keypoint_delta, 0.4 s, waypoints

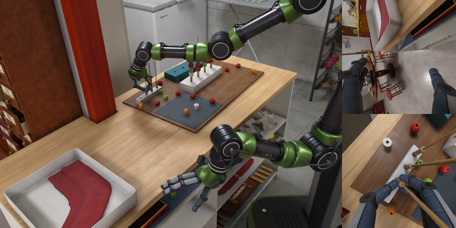R -180 786 1408, 19 94 27, 98 -21 3, 0, tips 0 -10 146, 12 9 147, -12 7 146. L -13 758 658, -78 60 -20, 58 80 15, 126, tips 0 75 145, 12 -74 147, -12 -74 147. Base. Camera 861, -3 56 83, 100 6 0

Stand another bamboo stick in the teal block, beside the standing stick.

R502474499494502500503500501t500505498i500496498m500499500 L499500499501500501500501502 B500500500
